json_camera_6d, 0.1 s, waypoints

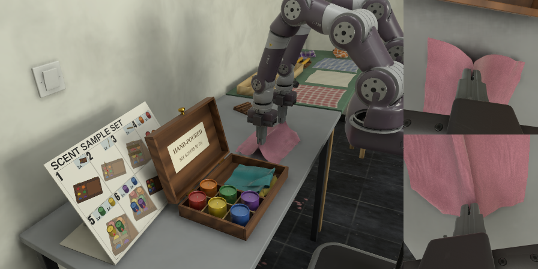R 334 -63 1388, 4 90 44, -84 -21 51, 2. L 221 22 1231, 5 89 45, -83 -21 51, 2. Base. Camera 650, -6 -89 -45
{"right": {"position": [0.334, -0.063, 1.388], "rotation": [-0.548, 0.389, -0.740, -0.835, -0.209, 0.509], "gripper": 0.002}, "left": {"position": [0.221, 0.022, 1.231], "rotation": [-0.549, 0.400, -0.734, -0.834, -0.206, 0.512], "gripper": 0.002}, "base": [0.000, 0.000, 0.000]}

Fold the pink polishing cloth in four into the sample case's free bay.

{"right": {"position": [0.337, -0.088, 1.371], "rotation": [-0.516, 0.396, -0.760, -0.855, -0.188, 0.483], "gripper": 0.002}, "left": {"position": [0.217, -0.005, 1.217], "rotation": [-0.585, 0.391, -0.711, -0.809, -0.223, 0.543], "gripper": 0.002}, "base": [0.001, 0.000, 0.000]}
